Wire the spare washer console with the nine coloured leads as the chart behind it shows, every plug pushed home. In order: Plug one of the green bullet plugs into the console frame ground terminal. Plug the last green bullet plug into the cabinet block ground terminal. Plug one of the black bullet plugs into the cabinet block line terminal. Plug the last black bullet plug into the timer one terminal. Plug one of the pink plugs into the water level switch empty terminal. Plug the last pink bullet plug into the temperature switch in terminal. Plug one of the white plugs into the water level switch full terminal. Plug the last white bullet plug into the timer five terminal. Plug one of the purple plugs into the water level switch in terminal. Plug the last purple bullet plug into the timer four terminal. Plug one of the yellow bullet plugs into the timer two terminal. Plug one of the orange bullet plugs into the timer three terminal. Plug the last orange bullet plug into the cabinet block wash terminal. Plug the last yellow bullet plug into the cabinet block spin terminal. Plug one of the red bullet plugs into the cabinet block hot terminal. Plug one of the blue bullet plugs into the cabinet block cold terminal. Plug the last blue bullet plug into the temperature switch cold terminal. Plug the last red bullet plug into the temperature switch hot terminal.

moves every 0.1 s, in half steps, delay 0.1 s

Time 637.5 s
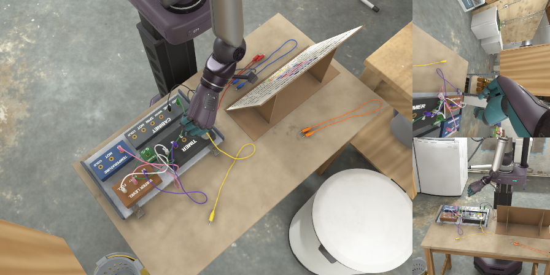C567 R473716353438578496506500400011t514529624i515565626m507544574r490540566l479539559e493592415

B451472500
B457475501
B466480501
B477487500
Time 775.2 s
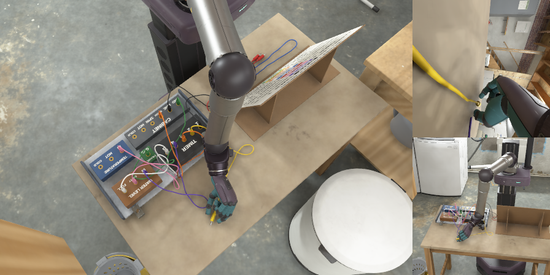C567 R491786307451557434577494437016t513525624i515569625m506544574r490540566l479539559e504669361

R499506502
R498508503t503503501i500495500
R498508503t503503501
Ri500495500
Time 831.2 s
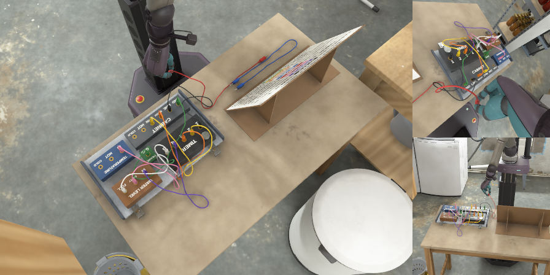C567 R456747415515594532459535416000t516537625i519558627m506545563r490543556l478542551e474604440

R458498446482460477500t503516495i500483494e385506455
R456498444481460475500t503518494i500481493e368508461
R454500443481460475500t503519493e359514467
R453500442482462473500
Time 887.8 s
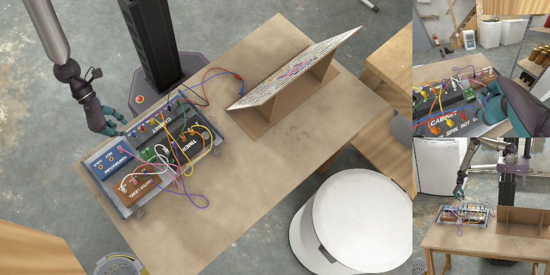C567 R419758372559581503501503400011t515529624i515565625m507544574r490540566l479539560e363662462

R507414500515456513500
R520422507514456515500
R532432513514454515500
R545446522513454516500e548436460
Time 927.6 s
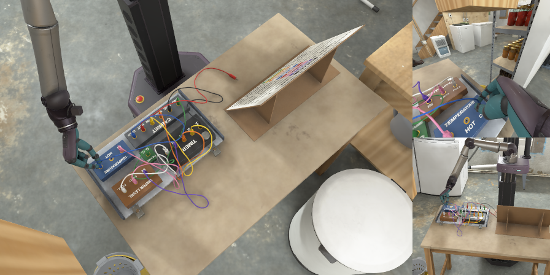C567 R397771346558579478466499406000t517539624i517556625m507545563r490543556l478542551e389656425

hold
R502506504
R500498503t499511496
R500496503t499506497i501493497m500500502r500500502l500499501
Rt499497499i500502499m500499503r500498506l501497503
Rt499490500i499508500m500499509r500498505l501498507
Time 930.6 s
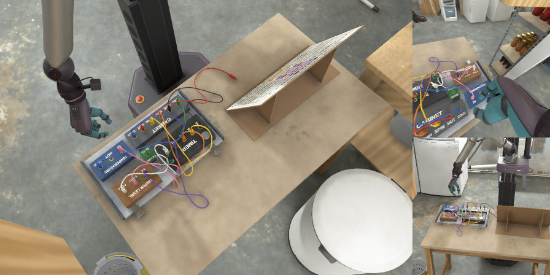C567 R412746368535592520480528406010t515529625i515565626m507544574r490540566l479539559e421618424

R544484558520470534500
R541486556517468534500
R539488552516466533500
R537492548513464534500
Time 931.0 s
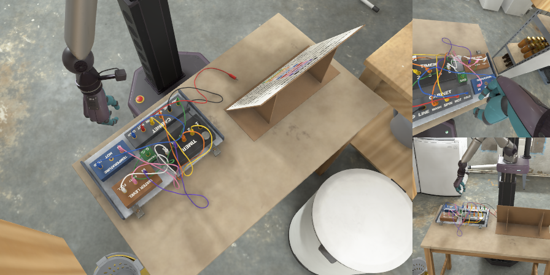C567 R418744378512593535490536407010t515529625i515565626m507544574r490540566l479539559e438612425

R533492543509462533500
R533494540507462532500
R532496535504460530500
R531498532502460528500
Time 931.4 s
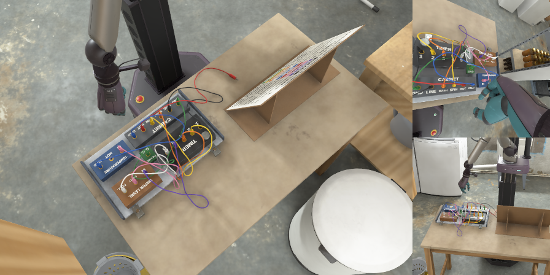C567 R423742385487591540502541409010t515529625i515565626m507544574r490540566l479539559e453609428

R532498528499458529500
R533500523496458527500
R535500520495458524500
R536502518495456521500
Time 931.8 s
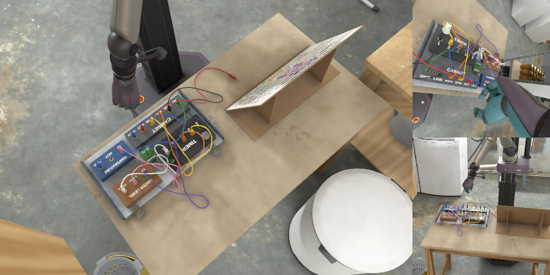C567 R428742390463586534517543411010t515529625i515565626m507544574r490540566l479539559e463608431

R537502517493456520500
R538504515490454517500
R540506513488454516500
R544506511490454515500
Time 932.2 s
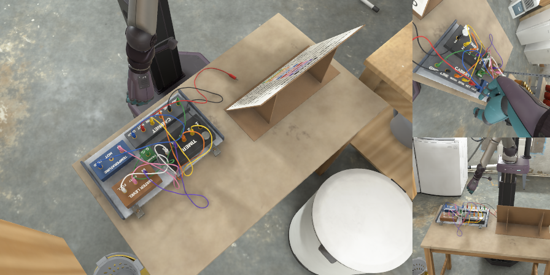C567 R433742392446582519534542416010t515529625i515565626m507544574r490540566l479539559e468606434

R545506510489454512500e494498501
R547508509490454510500e487498498
R549508510490452507500e483500493
R551508511489452505500e487504491
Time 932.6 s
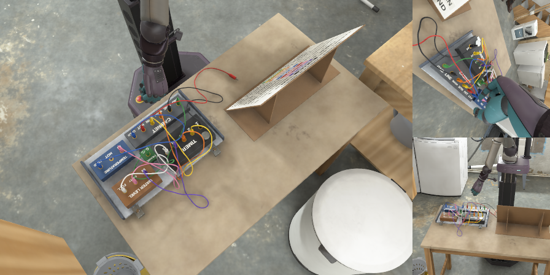C567 R441743392437578498553541425010t515529625i515565626m507544574r490540566l479539559e468606435

R555508512488452504500e488506489
R557510513489452502500e490510486
R557512516490452500500e490512483
R559512517491452499500e491514481
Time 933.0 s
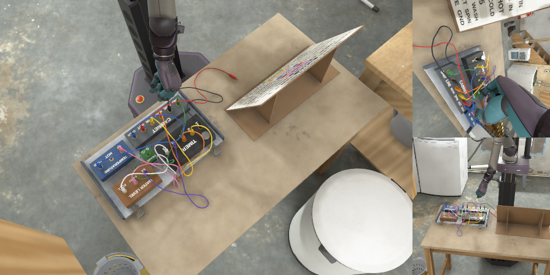C567 R450745393438575475570538440010t515529625i515565626m507544574r490540566l479539559e466607433

R559512520492452497500
R561512521491452496500
R562512524492452494500
R564514528493452493500
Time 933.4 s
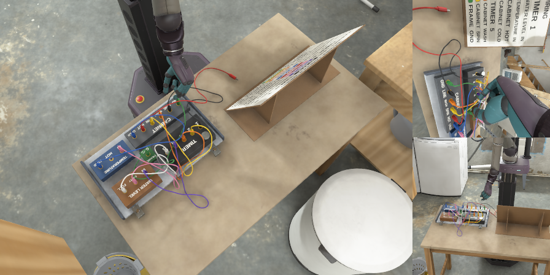C567 R460747395449573455585535460010t515529625i515565626m507544574r490540566l479539559e465609430

R562512529496450492500
R562514534497450490500
R561514535497452490500
R560516540498452489500
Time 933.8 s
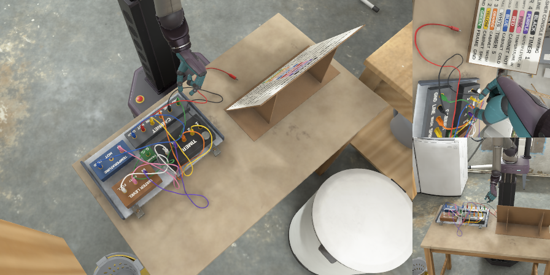C567 R472749399467573441594531485010t515529625i515565626m507544574r490540566l479539559e464613426

R560514540500452490500e483526476
R558516546501452488500e481526475
R555514546502452487500
R553516550505452486500
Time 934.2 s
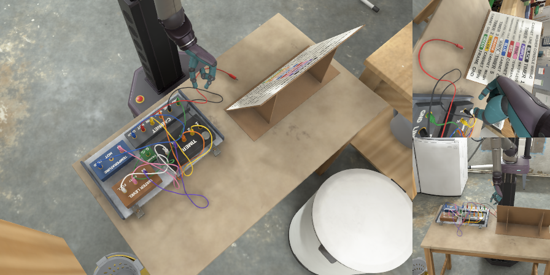C567 R483752406488574434596526512010t515529625i515565626m507544574r490540566l479539559e462617422

R550516550506452487500
R548516553506452487500
R547516555508452489500
R541518556509452487500
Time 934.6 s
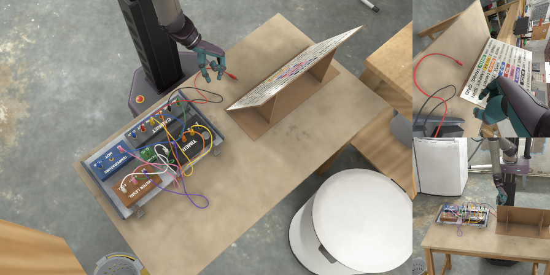C567 R493755414512576436590518539010t515529625i515565626m507544574r490540566l479539559e460622419

R538518554511454488500
R532518552512454489500
R530518548512454489500
R527520546514456490500
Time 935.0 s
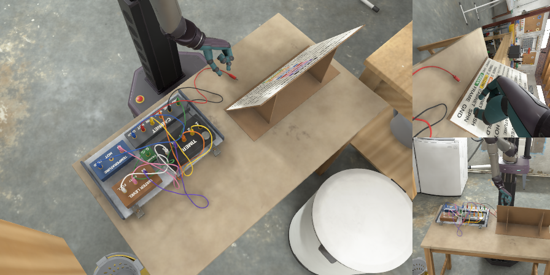C567 R501758423533578447578509562010t515529625i515565626m507544574r490540566l479539559e459627415

R523524543513460492500
R520538544509472494500
R518552540
R512556528
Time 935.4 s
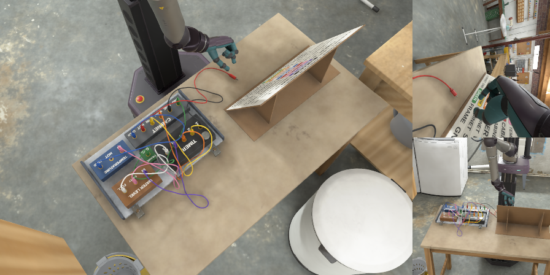C567 R506762431548579462561501579010t515529625i515565626m507544574r490540566l479539559e460632413

R505550513
R501532506
hold
hold
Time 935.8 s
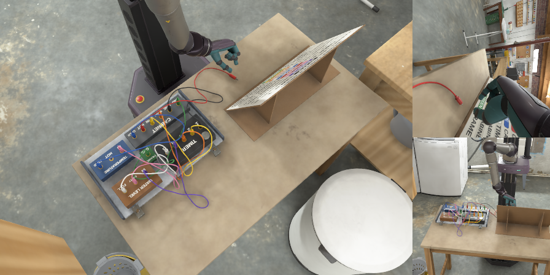C567 R508771435549579463560500580010t515529625i515565626m507544574r490540566l479539559e462642409

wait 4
R497500500
R496500499
hold
R497498500
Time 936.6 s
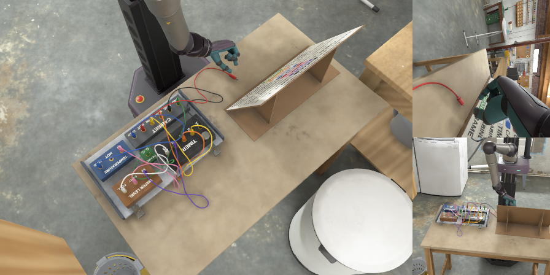C567 R507771435549579463560500580010t515529625i515565626m507544574r490540566l479539559e462643409

hold
hold
R499512502495500489500
R498524503489502480500
R496532502487504474500e454584472
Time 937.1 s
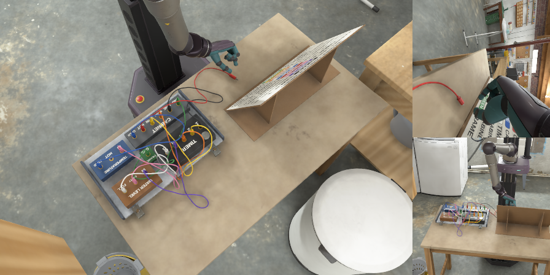C567 R508772435552577463559499580010t515529625i515565626m507544574r490540566l479539559e462644408

R496532502485504470500e450592474
R496534502484504467500
R495536504485504470500
R496536502489502478500
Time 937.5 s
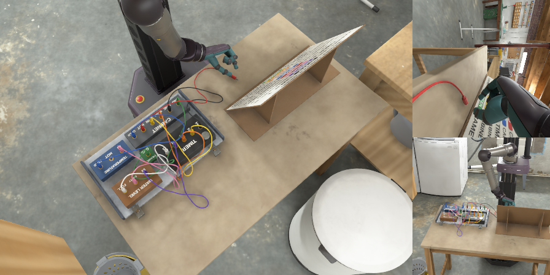C567 R508777434563564455561496579010t515529625i515565626m507544574r490540566l479539559e454659404

R498532503
R499526502
R500520503
hold
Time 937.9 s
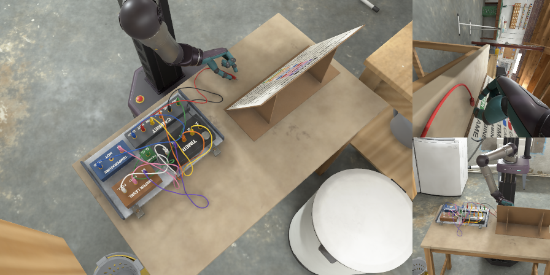C567 R507782435567557453561494579010t515529625i515565626m507544574r490540566l479539559e451670403

hold
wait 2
R499502502500498500500
R497504500499496502500
R497512500
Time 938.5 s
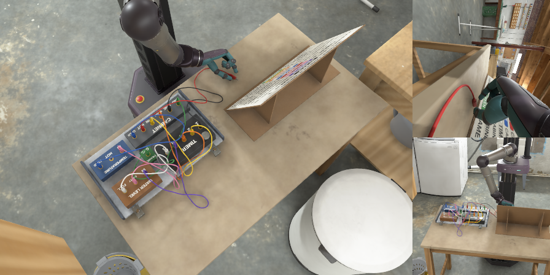C567 R508784435567557453561494579010t515529625i515565626m507544574r490540566l479539559e451672403

R497518500
R499520502500498500500
R500516500
R499510502
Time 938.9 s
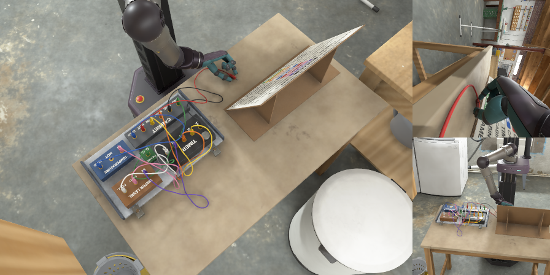C567 R507786435568557454559495580010t514529624i515565626m507544574r490540566l479539559e452673403

Rt503499500
Rt503505500i500495500
Ri501495500
Ri501494500
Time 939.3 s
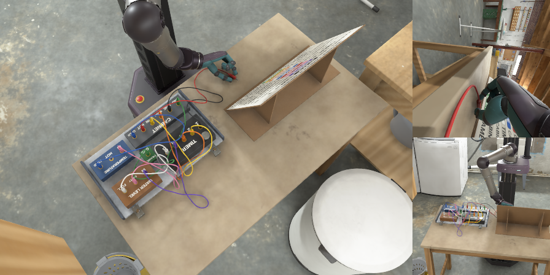C567 R507787435568557454559494581010t512529624i515564626m507544574r490540566l479539559e452674403

Rt503506500i501492500
Rt503506500i501492499
Ri501490499
Rt502506500i501489499
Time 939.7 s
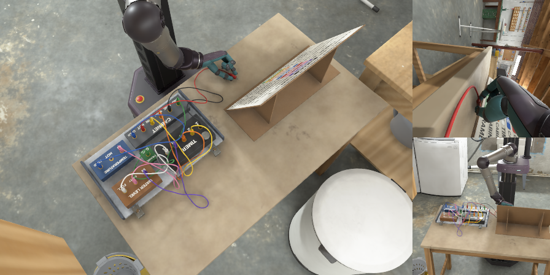C567 R507786435569557454559494581003t513535625i515562627m507544574r490540566l479539559e452674403

Rt502506499
Ri502490497
Rt503509496i502486495m500500497r500500498l500500498
Rt504510496i503486495r500500497
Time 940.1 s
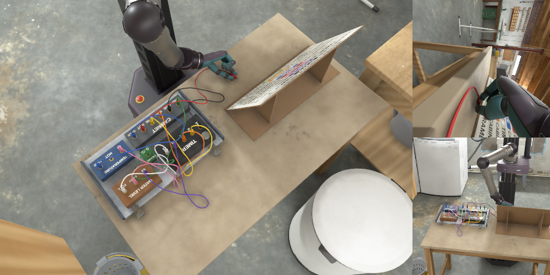C567 R508786435569557454559494581000t512537625i515559627m507544574r490540566l479539559e452674403

Rt503513496i502485495m500500497r500500497l501500497
Rt503512497i502486496m500500497r500500497
Rm500500497r500500497l501501498
Rm500500497r500500497l500500498
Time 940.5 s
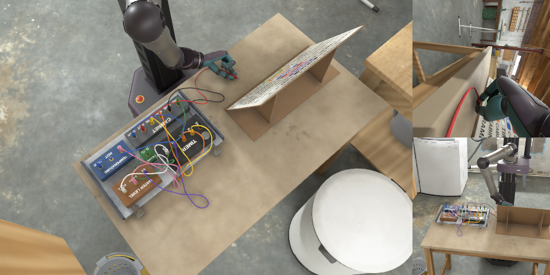C567 R508786435569557454559493581000t513536625i516557627m507544570r490540562l479540556e452674403

hold
Rt504515496i503484495m500500497r500501497l500500498
Rt505520493i504479492m500500497l500501498
R497504498i504478492m500500497r500501498l500501498
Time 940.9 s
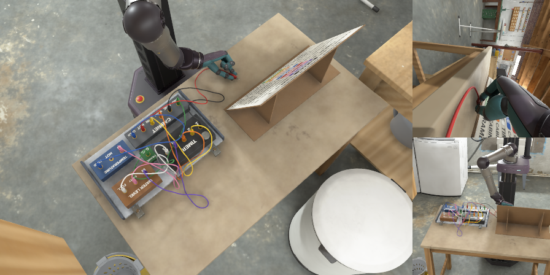C567 R508786435569557455559493581000t513537625i516558627m507544567r490540559l479540554e452674403

R498488499i504476491m500501498r500501498l500501498
R498468503t503518494m500501498
R499438504
R499412504t502514496i503481494r499501499l500501499
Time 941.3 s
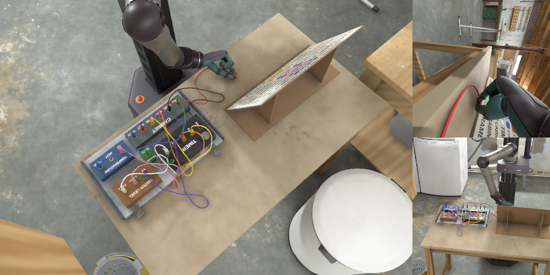C567 R508785435568557454559494580000t514538625i515558627m507545563r490541557l478541551e452672403

R497390500t502510497i502487496
R492378494500502500500m500500501r499501500l501500500e483370517
R472378480503508502500t502513496r500501501
R451392463505518503500t502516495i503485496l500500501
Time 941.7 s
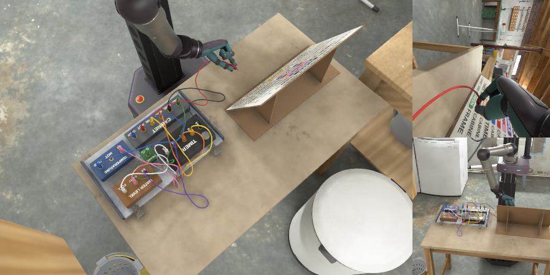C567 R507768435568558454559495580000t514536625i516557627m507545563r490542556l478542551e451654404

R426426443510528507500t502517494i503484495r500501500
R410458429513536509500t502518494i503482494m500500499
R404480425517542510500t502519493i503480493l500500499
R407490427519544508500t502517494i502481493r500500499
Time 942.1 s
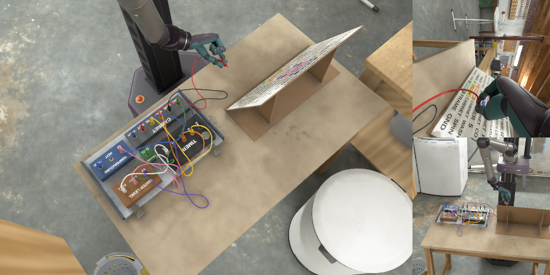C567 R497754426559562448570493571000t513537625i517558627m507545563r490543557l478542552e444636410

R414492432521546508500t502512497i500486496
R420494436521544508500t504510497i497488496m500500501l501500500
R427496441523544506500t506511497r500500501l501500501
R432496444521544505500i501487496
